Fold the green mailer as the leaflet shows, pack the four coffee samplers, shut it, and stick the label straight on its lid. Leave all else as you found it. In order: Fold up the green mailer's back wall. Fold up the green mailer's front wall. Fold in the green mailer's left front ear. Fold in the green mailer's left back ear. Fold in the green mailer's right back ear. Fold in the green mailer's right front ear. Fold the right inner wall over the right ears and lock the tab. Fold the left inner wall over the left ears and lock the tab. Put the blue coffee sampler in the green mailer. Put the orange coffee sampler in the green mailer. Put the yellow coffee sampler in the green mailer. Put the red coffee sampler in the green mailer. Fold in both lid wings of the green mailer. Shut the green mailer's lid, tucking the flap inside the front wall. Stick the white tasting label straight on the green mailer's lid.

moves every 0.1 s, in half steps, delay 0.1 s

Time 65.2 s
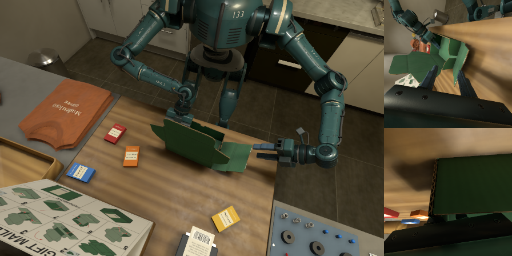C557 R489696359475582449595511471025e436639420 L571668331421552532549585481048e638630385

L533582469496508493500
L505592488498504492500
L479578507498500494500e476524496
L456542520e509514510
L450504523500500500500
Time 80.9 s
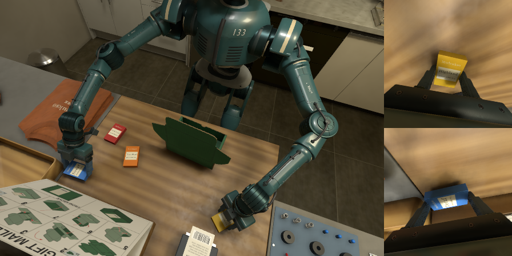C557 R399690320486588455595500470089e426633415 L542698278479597489546500411055e606627334

R536392532504502498500e465452538
R567430551509504496500e471470542
R596470566513504494500
R613494574513504494500
R615502575513506494500
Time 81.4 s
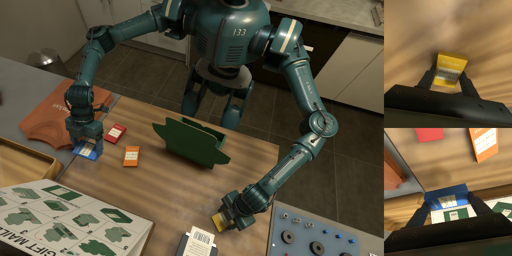C557 R416670332487591461595500467089e417623427 L542698278479597489546500411055e606627334

R615506575515506493500
R614504577516506493500e496498511
R609504584516504493500e497498508
R600502593515504495500e496500511
R594504600515506495500
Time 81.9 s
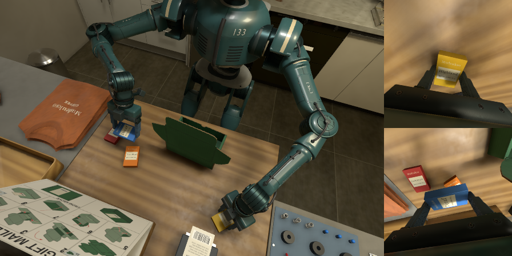C557 R447671354490596474593499462089e415623433 L542698278479597489546500411055e606627334

R593502594515506493500
R606504549507504497500
R620506498500504500500
R625506461495502502500e563520383
R620504441493500503500e577516384
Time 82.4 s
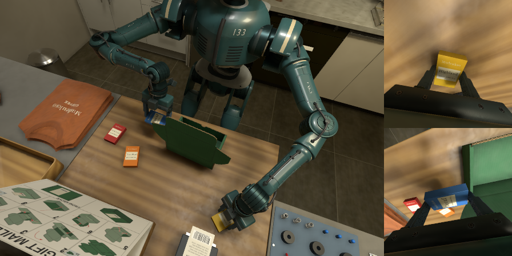C557 R479672364490597478591500458089e423628417 L542698278479597489546500411055e606627334

R616504436491500504500e589512391
R614506437489502505500e595506404
R602518440486500504500
R586536448485500505500
R549564467485500505500
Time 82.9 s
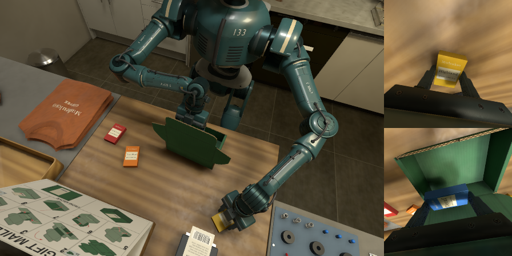C557 R506675349485594469590500457089e444630396 L542698278479597489546500411055e606627334

R514584483485500505500
R497588493485500507500
R496576495487498506513e505528511
R498544496
hold
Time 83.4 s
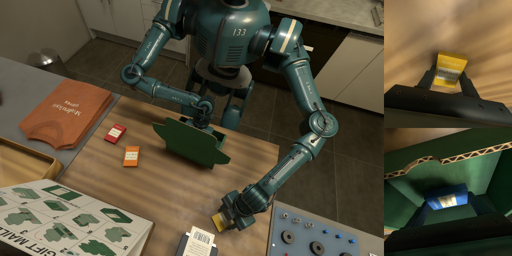C557 R510696345480588458590500457099e452640395 L542698278479597489546500411055e606627334

hold
hold
hold
R500458504
R501414511500500500508
R489398520502502499500
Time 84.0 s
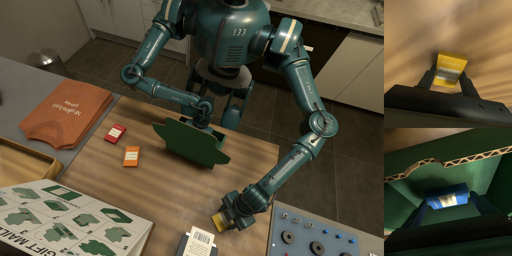C557 R510689345480588458591500457102e450637394 L542698278479597489546500411055e606627334

R471406529505502498500e466454502
R435440541511504495500
R401478554516506493500
R387496560519506489500
R387498560519506489500e410488601
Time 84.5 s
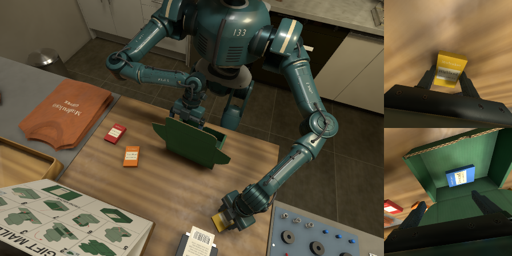C557 R497673355483592465589499455110e437630401 L542698278479597489546500411055e606627334

R389496560520508491500e418480605
R391496559520508491500e433476608
R387498547519512489500e445476606
R386496525517518490500
R398496478514528492500
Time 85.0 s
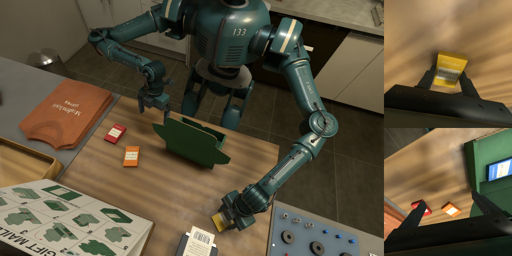C557 R462672372492599485584499446110e414624435 L542698278479597489546500411055e606627334

R414500432509542491500
R441504404507558492500
R463508396506570493500 L500500500
R487512400506576493500
R506516412504576494500e545502420
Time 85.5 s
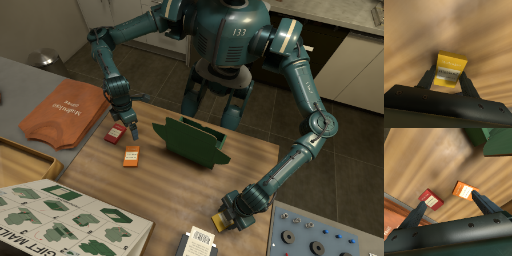C557 R445672354496600495553498415110e418625425 L542698278479597489546500411055e606627334

R512514431502564495500
R511510451503550497500
R507506473502530499500
R505502487500512500500
R502500495
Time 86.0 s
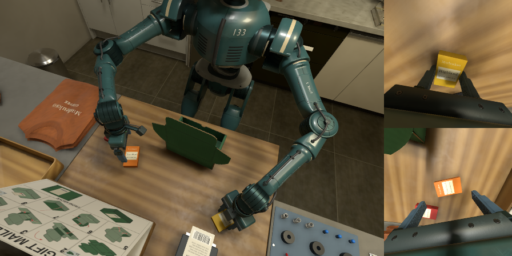C557 R446675337500600501503501400110e428626409 L542698278479597489546500411055e606627334

hold
hold
hold
R499532507
R499564512
R498576510
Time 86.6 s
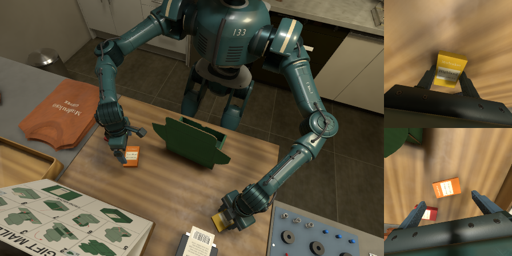C557 R446678337500600500502500400110e428627410 L542698278479597489546500411055e606627334

R498572505
R500566504
R501554502
R500530500
R500510500
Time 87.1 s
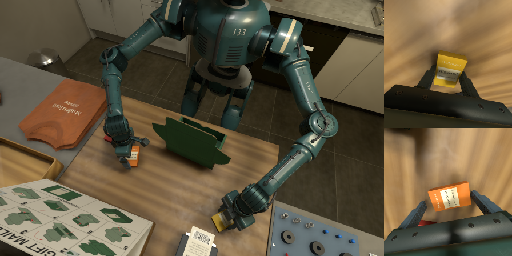C557 R446697339500600501502501400110e430636411 L542698278479597489546500411055e606627334

hold
R502498499500498500497
hold
hold
R500500500500500500497
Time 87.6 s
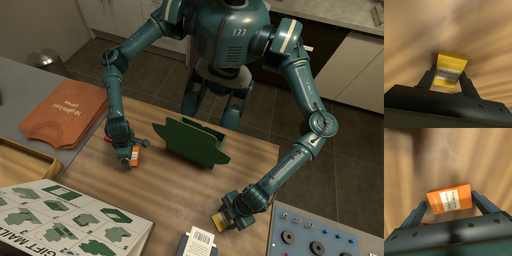C557 R446698339500600500503500400107e430636411 L542698278479597489546500411055e606627334

hold
R500500500500500500497
hold
R500500500500500500497
hold
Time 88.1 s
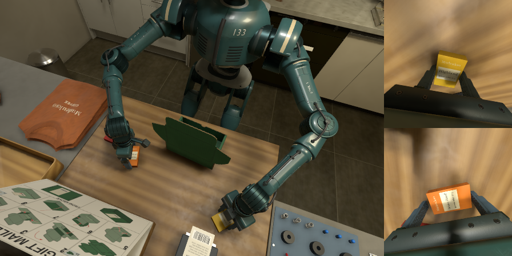C557 R446698339500600500503500400101e430636411 L542698278479597489546500411055e606627334

R500500500500500500497
hold
R500500500500500500497
hold
R500500500500500500497
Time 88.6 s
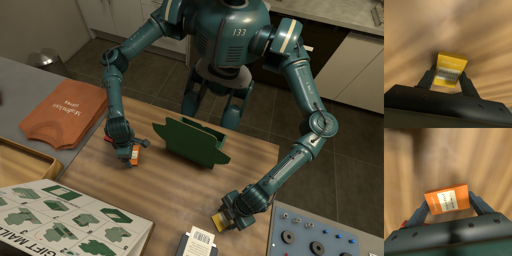C557 R446698339500600500503500400092e430636411 L542698278479597489546500411055e606627334

hold
R500500500500500500497
hold
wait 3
R502456504
R502412510e477460508
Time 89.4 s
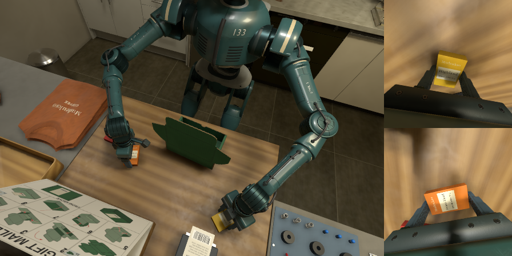C557 R446697339500600501503501400089e430636411 L542698278479597489546500411055e606627334

R502388519498492501500e471448513
R501392530499478503500
R492426545498452505500
R487464559495430509500
R494488573495420509500
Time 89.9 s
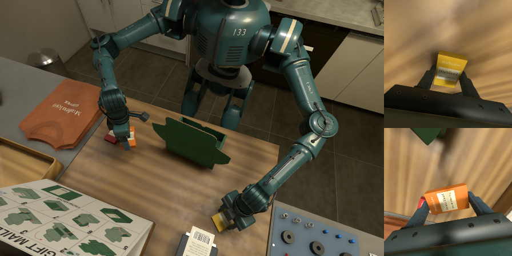C557 R445672349496600496536498407089e420625421 L542698278479597489546500411055e606627334

R507498583495420509500
R534500594496432506500e471494572
R564500596498446505500e478492558
R591502570501460502500
R613504536504470500500
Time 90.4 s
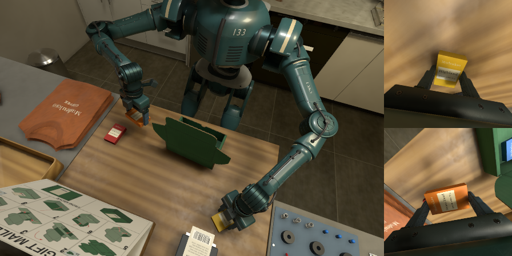C557 R458671372494599490582499443089e414624435 L542698279479597489546500411055e606627334

R623506501505482498500
R626504478507490497500
R626504469507494497500
R625504465507494497500e579510394
R623502466507494497500
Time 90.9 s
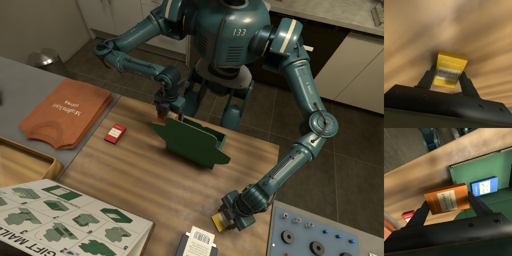C557 R493672367497600496588500453089e431629407 L542698278479597489546500411055e606627334

R621506467506494495500
R603524471505494496500
R579546475503496497500
R541568484
R511584491
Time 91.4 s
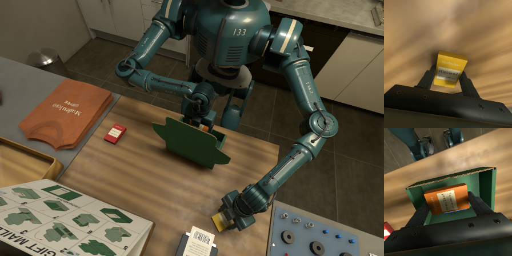C557 R517682360500600500590500457089e451635393 L542698278479597489546500411055e606627334

R497586493
R495574494500500500513e501528513
R497542497e500510504
R499512498
hold
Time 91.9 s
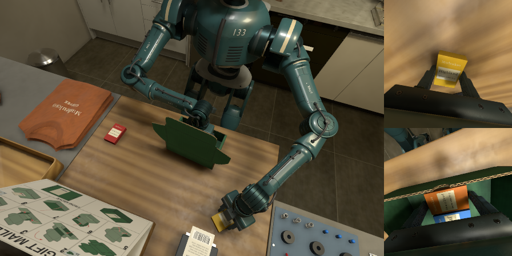C557 R516697359500600500590500457102e451641395 L542698278479597489546500411055e606627334

hold
hold
R502452505 L502458504
R501404511500500500497 L505414511
R483390516498500501500 L514390520500496500500
R455402521496500502500 L525394530502488499500e550452508
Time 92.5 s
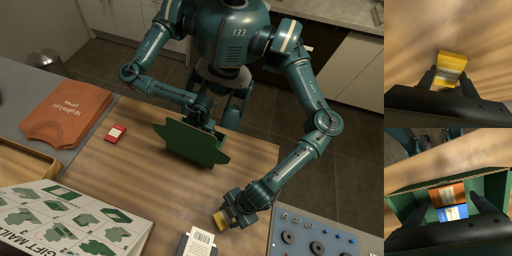C557 R517687359500600500590500457101e450637394 L542689279479597489546500411055e610623334

R414440524493500503497 L549424555503472497500e567458518
R381478528491500504500 L571462580506458495500e591474535
R366494530492500506497 L579488596506454495500e590486543
R364496529492500506500 L573500603506456495500
R364496525491500504497 L561504610507460497500
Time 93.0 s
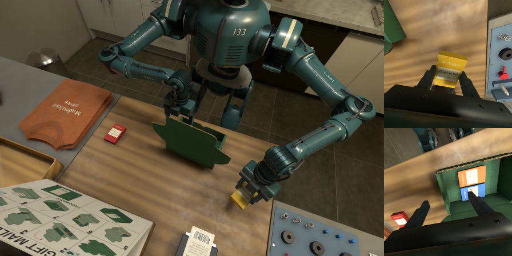C557 R488672367496600492590500457093e425627415 L559671299486598486572500431055e635613344

R363498518491498504500 L542504617505466498500
R363506508492498506497 L502506616503474497500
R363510499492500506500e464476600 L460506606502480499500
R362514491491500504500 L422506589500488500500e445506457
R365514489491498504500 L398506571498494501500e408508439
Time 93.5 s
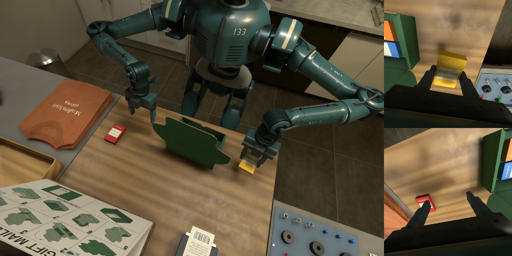C557 R450673370493598483591500458087e412622444 L560672329492599485588500452055e636614345

R386512491494498505500 L390506561498496501500
R415508493495498504500 L390506561498496501500
R454504495496500502497 L393508560496494502500
R481502498 L399516553497496503500
R495500498 L431546532497498503500e419526491
